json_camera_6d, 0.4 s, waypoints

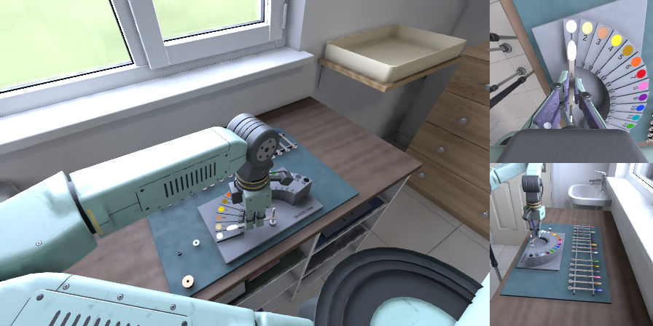R 20 136 548, 3 71 70, -27 -67 69, 7. Base. Camera 546, -3 -71 -70
{"arm": {"position": [0.020, 0.136, 0.548], "rotation": [-0.963, 0.210, -0.169, -0.268, -0.668, 0.694], "gripper": 0.007}, "base": [0.000, 0.000, 0.000]}

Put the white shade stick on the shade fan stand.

{"arm": {"position": [0.021, 0.149, 0.560], "rotation": [-0.964, 0.208, -0.165, -0.263, -0.668, 0.696], "gripper": 0.000}, "base": [0.000, 0.000, 0.000]}
